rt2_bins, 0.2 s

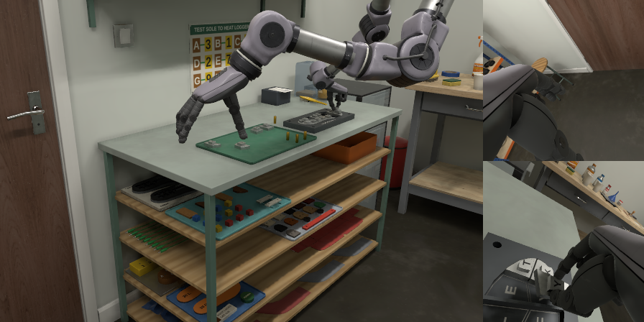R 40 -715 914, -13 -10 -99, -89 -42 16, 5, tips 15 32 124, 21 59 126, 5 45 63, -12 42 56, -28 39 52. L 593 425 1133, 0 0 -100, -100 0 0, 96, tips 15 12 123, 26 -105 124, 5 -106 125, -16 -106 122, -40 -102 103. Base. Camera 579 1264 1389, -5 -94 -35, -100 5 1

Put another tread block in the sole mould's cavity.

0 128 128 124 129 128 127 255 128 128 128 128 128 128 128 128 128 128 128 128 128 128 128 128 128 128 128 128 128 0 128 128 128 128 128 128 128 128 128 128 128 128 128 128 128 128 128 128
